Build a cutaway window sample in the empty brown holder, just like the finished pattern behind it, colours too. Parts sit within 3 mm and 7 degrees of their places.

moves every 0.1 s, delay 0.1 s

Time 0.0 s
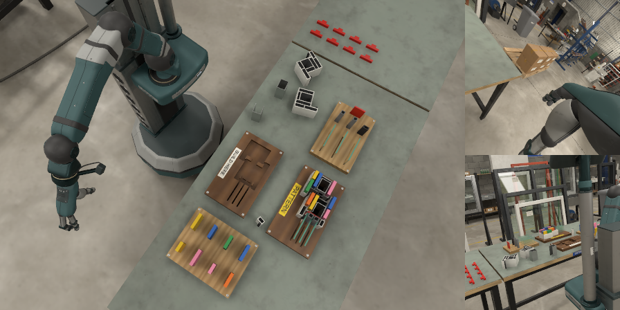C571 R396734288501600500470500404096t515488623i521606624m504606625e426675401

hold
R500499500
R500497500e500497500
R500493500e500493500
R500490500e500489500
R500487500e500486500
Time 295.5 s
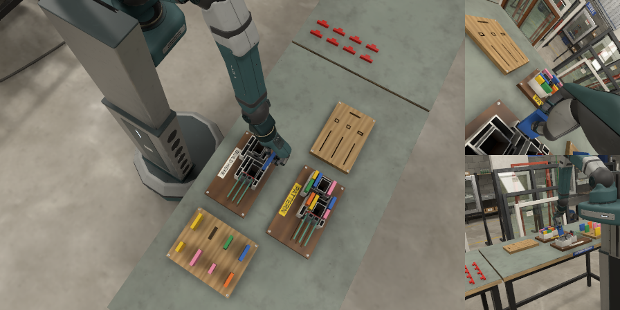C571 R542743333482598498584515448006t516534624i521555625m504555625e495610374

R505502493510500512500
R503501495506500507500
hold
hold
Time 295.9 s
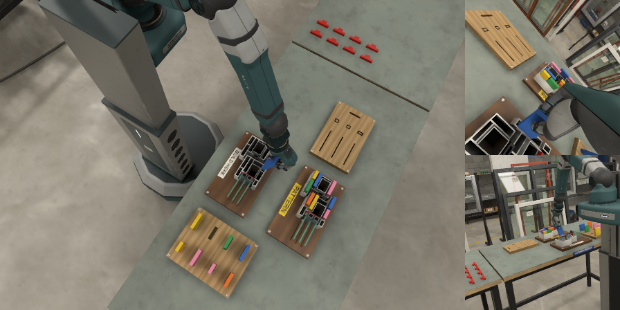C571 R543744331469595509581531451006t516534624i521555625m504555625e496613372

hold
R502486504501501500500
R506475509
R512483518502501500500
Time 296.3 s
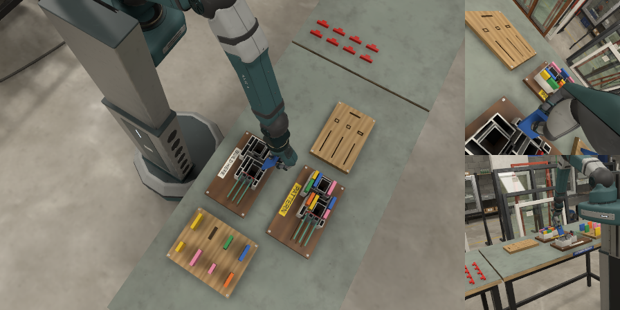C571 R544742332469595510581532451006t516534624i521555625m504555625e496612373

R516497525503502500500t499512496
R512502517
R505501506501501500500
hold
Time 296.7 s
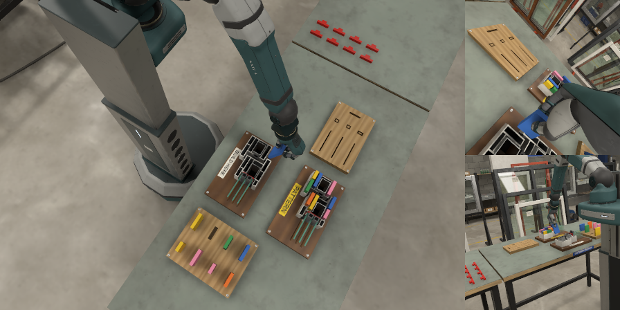C571 R549738340470594513580533450006t515534624i521555625m504555625e497609377

hold
hold
hold
hold
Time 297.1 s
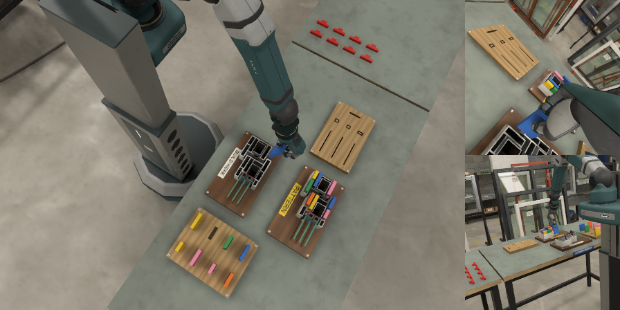C571 R549738340470594514580533450006t515534624i521555625m504555625e497609378

R500500500
hold
hold
B496500500
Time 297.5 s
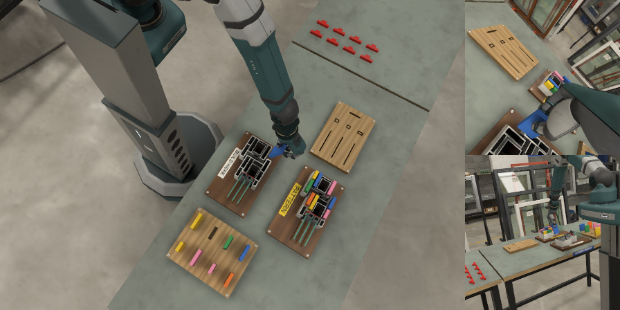C571 R549738340470594514580533450006t515534624i521555625m504555625e497609378

B485500501
B473500501
B471500501
B481500500
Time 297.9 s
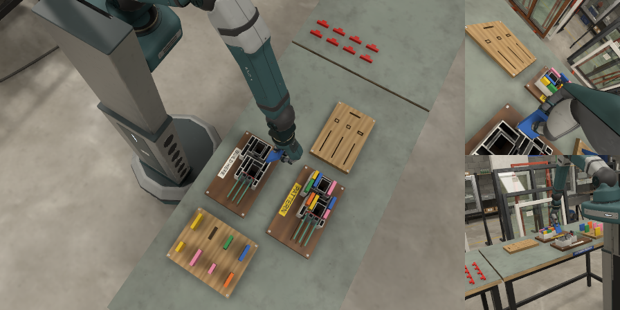C571 R545738334470594514580533450006t515534624i521555625m504555625e494609372

hold
R503500505
hold
hold
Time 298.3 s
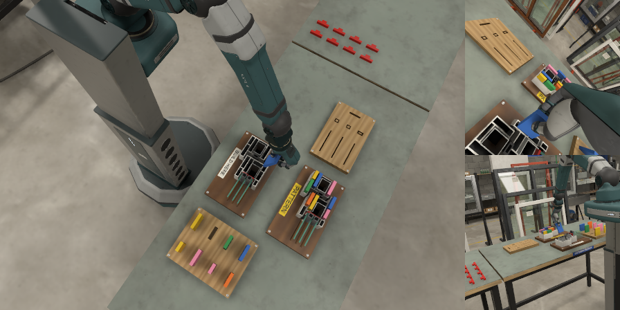C571 R544738332470594514580533450006t515534624i521555625m504555625e492609369

hold
hold
R501501501
R499505499
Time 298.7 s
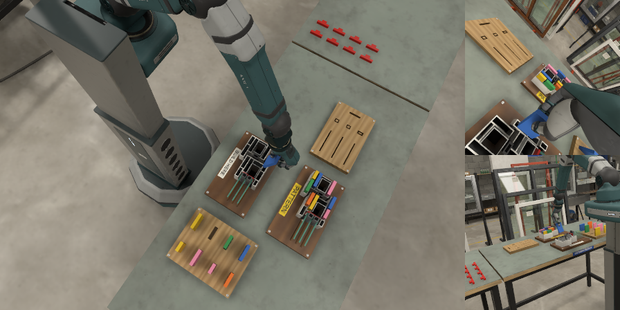C571 R544738332470594514580533450006t515534624i521555625m504555625e492609368

R499509499
R500511500
R500511500
R499511499
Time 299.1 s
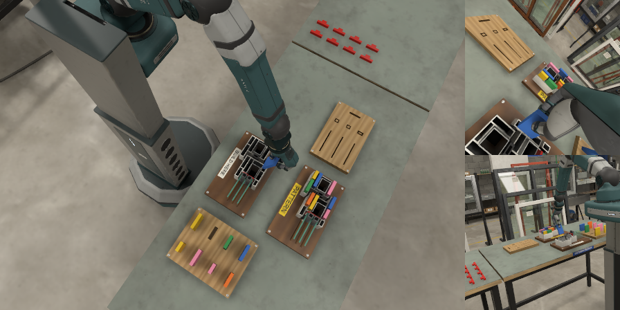C571 R544742331470594514580533450006t515534624i521555625m504555625e493612367

R499510499500501500500
R500507500
R500504500
hold
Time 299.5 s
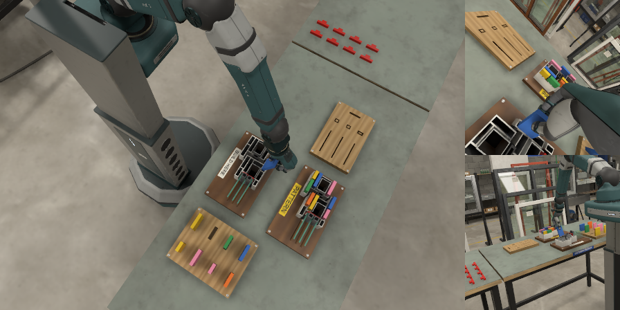C571 R544746331470594515580533450006t515534624i521555625m504555625e494614366

R500501500
hold
hold
hold
hold
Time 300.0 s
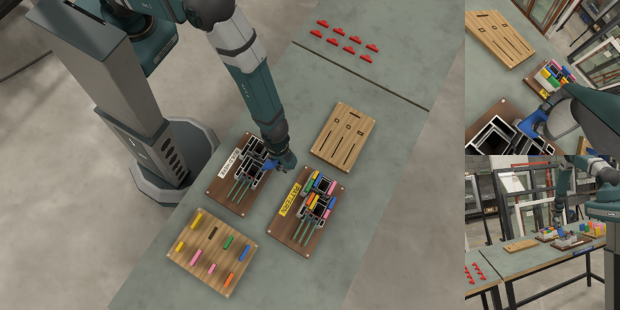C571 R544746331470594514580533450006t515534624i521555625m504555625e494615366

R499499500
R498499500
hold
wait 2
R501501499
